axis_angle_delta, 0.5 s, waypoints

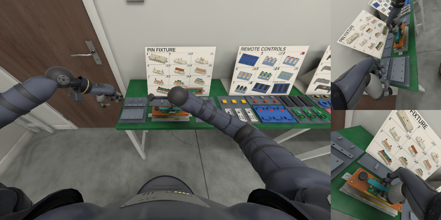R 513 -29 872, 1 0 -100, 100 -1 1, 9, tips 16 32 124, 25 57 125, 10 57 123, -10 43 56, -22 42 51. L 492 262 925, 0 0 -100, -58 81 -1, 11, tips 18 -28 106, 17 -66 108, 7 -43 74, -10 -40 66, -21 -39 59. Base. Head 0 52. Camera 124 0 1347, 62 0 -79, 0 -100 0

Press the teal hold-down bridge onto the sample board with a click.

right position: -0.1 0.1 0.6; rotation: -0.22 0.68 0.70 1.4; gripper: 0.0; thumb: 0.4 3.7 -1.8; index: -0.5 -1.7 -0.8; middle: -0.4 -1.5 -0.8; ring: 0.0 0.0 0.0; little: 0.1 -0.1 0.1
left position: 0.1 -0.1 0.0; rotation: -0.08 1.00 -0.01 0.1; gripper: 1.2; thumb: 0.0 0.0 0.0; index: 0.0 0.0 0.0; middle: 0.0 0.0 0.0; ring: 0.0 0.0 0.0; little: 0.0 0.0 0.0
base: 0.0 0.0 0.0
head: -0.1 0.0
